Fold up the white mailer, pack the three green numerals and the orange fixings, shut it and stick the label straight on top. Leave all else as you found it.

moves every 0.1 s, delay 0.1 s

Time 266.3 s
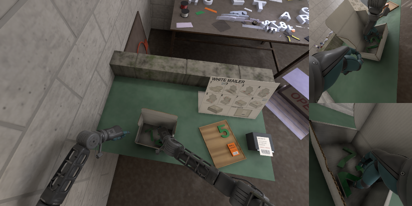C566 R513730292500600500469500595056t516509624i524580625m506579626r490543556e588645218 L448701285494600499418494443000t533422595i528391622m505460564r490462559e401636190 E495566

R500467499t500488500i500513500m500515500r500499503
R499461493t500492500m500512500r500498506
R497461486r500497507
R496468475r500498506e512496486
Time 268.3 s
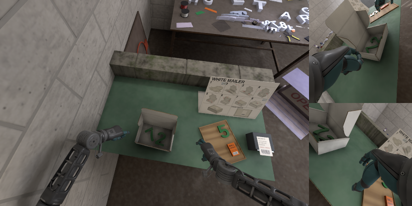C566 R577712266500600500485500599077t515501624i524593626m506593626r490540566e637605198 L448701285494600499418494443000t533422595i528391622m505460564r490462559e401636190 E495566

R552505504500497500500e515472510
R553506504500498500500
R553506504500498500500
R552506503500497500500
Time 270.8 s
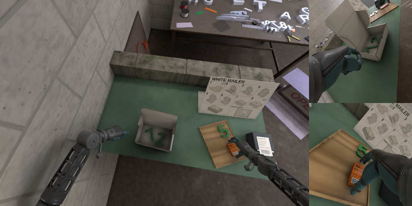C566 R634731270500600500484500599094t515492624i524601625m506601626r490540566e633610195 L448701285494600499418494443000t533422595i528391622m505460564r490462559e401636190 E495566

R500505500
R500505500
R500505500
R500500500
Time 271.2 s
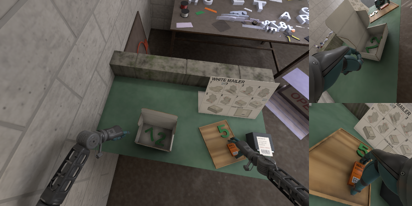C566 R635733270500600500484500599094t515492624i524601625m506601625r490540566e632612195 L448701285494600499418494443000t533422595i528391622m505460564r490462559e401636190 E495566

hold
hold
R500500500
hold
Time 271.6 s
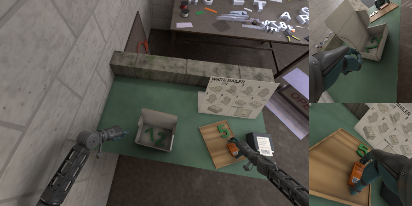C566 R634733270500600500484500599094t515492624i524601625m506601626r490540566e632612195 L448701285494600499418494443000t533422595i528391622m505460564r490462559e401636190 E495566

hold
Rt500503500i500497500m500497500
Rt500505500i500495500m500496500
Rm500496500
Rt500504500i500496500m500495500
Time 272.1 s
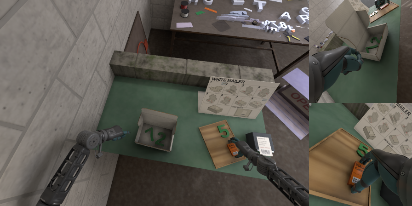C566 R634733270500600500484500599087t515496625i524596626m506599625r490540566e632612195 L448701285494600499418494443000t533422595i528391622m505460564r490462559e401636190 E495566

Rt500505500i500496500m500495500
Rt500505500i500496500m500495500
Rt500505500i500496500m500495500
Rt500501500i500499500m500499500
Rt500507501i500498500m500497500r500500499
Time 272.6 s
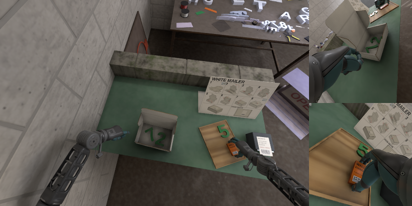C566 R634733270500600500484500599078t515500624i524592625m506594625r490540566e632612195 L448701285494600499418494443000t533422595i528391622m505460564r490462559e401636190 E495566

Rt501514501i500495501m500495500r500500497
Rt501516501i499493501m500493500
Rr500500497
Ri499492500m500492500r500500497
hold
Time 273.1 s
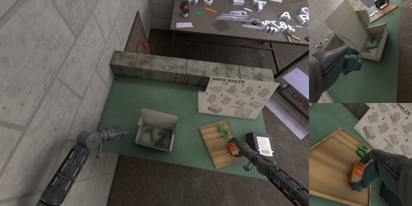C566 R634733270500600500484500599076t515502625i523592626m506594625r490540562e632612195 L448701285494600499418494443000t533422595i528391622m505460564r490462559e401636190 E495566

Rt500515500r500500497
R500499500
R499489500r500501497
R497477499
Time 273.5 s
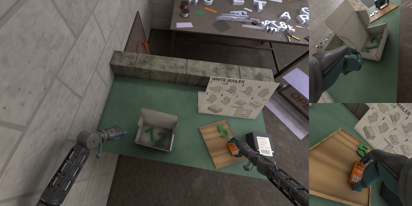C566 R634732270500600500484500599076t515502625i523592625m506594625r490540558e633610195 L448701285494600499418494443000t533422595i528391622m505460564r490462559e401636190 E495566

R489472499500499499500
R477475498500498500500r500501499
R464479497500497500500
R455483496500496500500
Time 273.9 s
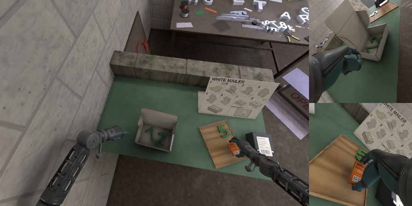C566 R628722270500600500483500599076t515502625i523592625m506594625r490542556e639599195 L448701285494600499418494443000t533422595i528391622m505460564r490462559e401636190 E495566

R450485496500495500500
R449486496500495501500
R449487496500495501500e506491516
R448488496500496500500e504496517
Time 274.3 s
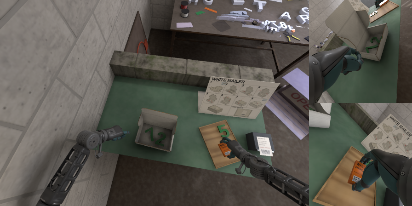C566 R610716268501600500477500597076t515502625i523592625m506594625r490542556e642595198 L448701285494600499418494443000t533422595i528391622m505460564r490462559e401636190 E495566

R448489497500496500500t500515500r500501499e500504513
R447492496499496501500
R447495496500496501500
R447496496500496500500
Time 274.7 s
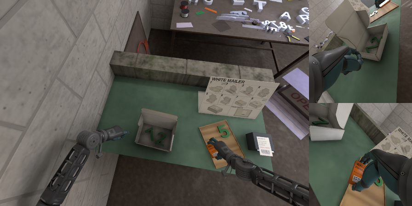C566 R586711266500600500471500596076t515502625i523592625m506594625r490543555e641599203 L448701285494600499418494443000t533422595i528391622m505460564r490462559e401636190 E495566

R446496495500497500500
R446496497500497500500
R446496496500497501500
R447496496500496501500e479532500
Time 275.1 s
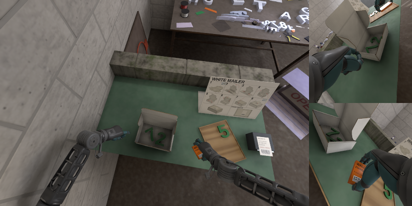C566 R563710265501600500466500594076t515502625i523592625m506594625r490543555e634611202 L448701285494600499418494443000t533422595i528391622m505460564r490462559e401636190 E495566

R447496498500497500500e476533501
R447497501500497500500e472534502
R447497504500497500500e469534504
R448499509500497500500e466534508
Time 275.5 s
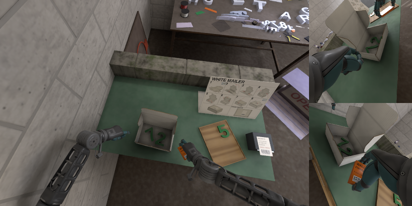C566 R541708264500600500462500593076t515502625i523592625m506594625r490543555e623625202 L448701285494600499418494443000t533422595i528391622m505460564r490462559e401636190 E495566

R449499515500498500500e463533512
R449500518500498501500
R450500519500498500500
R451500519500498500500
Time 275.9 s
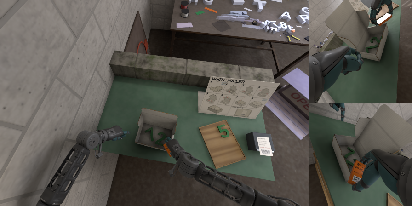C566 R520708271500600500459500591076t515502625i523592625m506594625r490543555e607638208 L448701285494600499418494443000t533422595i528391622m505460564r490462559e401636190 E495566

R453500521500498500500
R458502525500498500500
R466504530e466510526
R474505535e472506528
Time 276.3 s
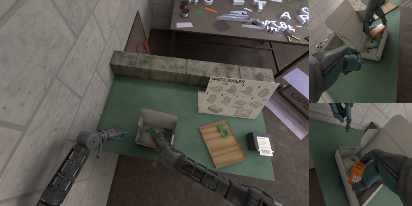C566 R503708278501600500457501590076t515502625i523592625m506594625r490543555e593644214 L448701285494600499418494443000t533422595i528391622m505460564r490462559e401636190 E495566

R483509536
R488515532
R492523522
R496529514
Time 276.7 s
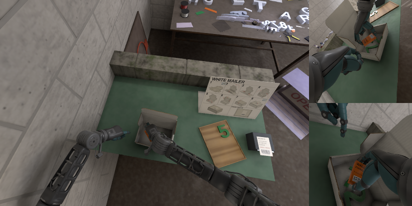C566 R494714294501600499456501590076t515502625i523592625m506594625r490543555e581646226 L448701285494600499418494443000t533422595i528391622m505460564r490462559e401636190 E495566

R499535506
R501537502
R500526499
R500511499
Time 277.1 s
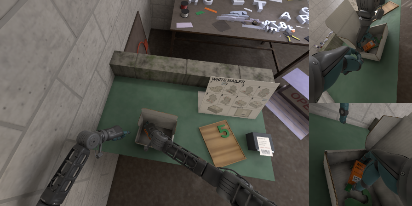C566 R493728296501600499456501590076t515502625i523592625m506594625r490543555e575647227 L448701285494600499418494443000t533422595i528391622m505460564r490462559e401636190 E495566

hold
hold
hold
R500502500
